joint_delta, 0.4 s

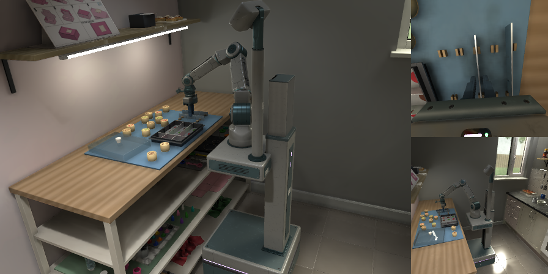R joints -110 -43 -120 108 -44 57 10, 493 -210 43, 0 0 -100, 1 -100 0, 16. Torso joints 487. Base. Camera -559 1552 781, 44 -80 -40, -89 -46 -6

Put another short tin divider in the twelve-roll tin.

R492488487508483483512500 B500500500
